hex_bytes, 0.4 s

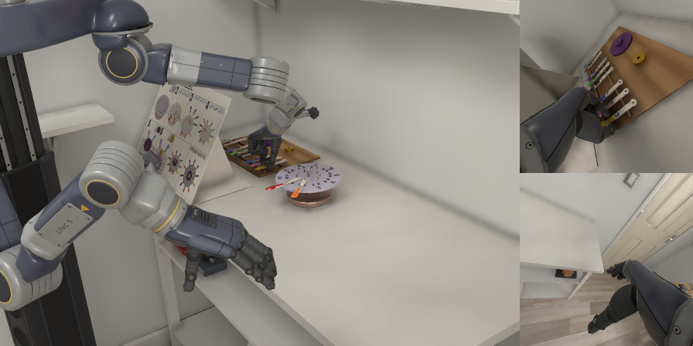R -81 487 725, 8 99 10, 100 -9 4, 96, tips 15 -12 123, 21 106 124, 4 106 125, -13 107 122, -28 104 102. L -28 670 1570, -15 98 -9, 52 0 -85, 6, tips 15 -31 125, 16 -62 126, 7 -44 74, -10 -40 66, -21 -39 59. Base. Camera 1496, -3 41 91, 100 7 0

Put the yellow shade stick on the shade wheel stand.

800800800800800800000800800800800800800800800800800800800800800800800800800800800800FFF7FB7A980080F868804800800800800800800800800800800800800
